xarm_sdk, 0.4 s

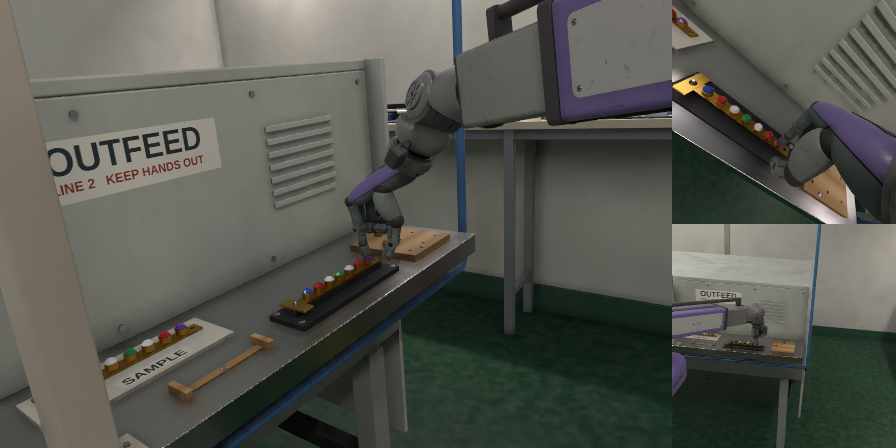R 653 -297 46, -4 0 -100, 100 -1 -4, 8, tips 15 29 122, 15 67 123, 7 36 86, -9 32 78, -18 32 70. Base. Camera 245 286 294, 61 -74 -28, -79 -61 -9
arm.set_servo_cartesian([653.0, -296.7, 46.0, -177.7, 0.1, 89.3])
arm.set_gripper_position(71)
arm.move_thumb(15.2, 28.8, 121.6)
arm.move_index(15.2, 67.0, 122.8)
arm.move_middle(6.5, 36.3, 86.3)
arm.move_ring(-9.0, 31.7, 78.2)
arm.move_little(-18.2, 32.3, 70.0)
base.move(0.0, 0.0, 0.0)

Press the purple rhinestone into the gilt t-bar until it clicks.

arm.set_servo_cartesian([651.4, -296.2, 32.8, -177.4, 0.1, 89.3])
arm.set_gripper_position(68)
arm.move_thumb(15.3, 28.5, 121.6)
arm.move_index(15.0, 66.1, 122.8)
arm.move_middle(6.5, 36.3, 86.1)
arm.move_ring(-9.1, 31.7, 77.6)
arm.move_little(-17.8, 32.5, 70.4)
